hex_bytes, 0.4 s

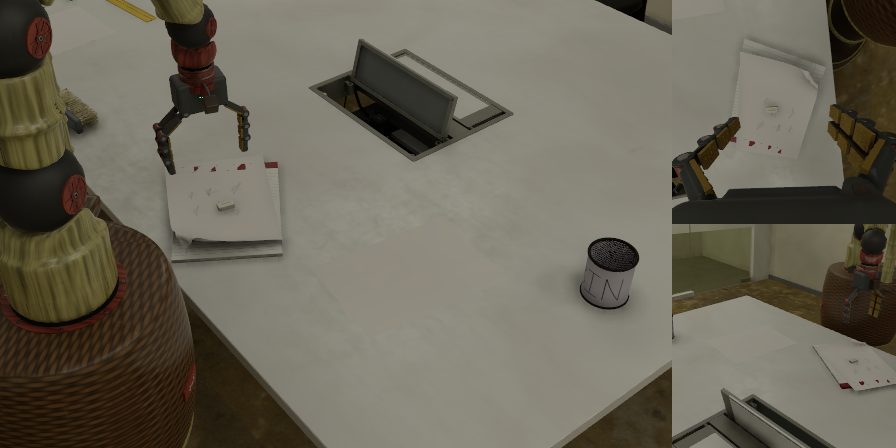R -255 1003 1406, 0 100 -1, -91 -1 -42, 132. Camera 1165, -1 64 77, 100 1 0

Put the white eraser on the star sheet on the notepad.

done
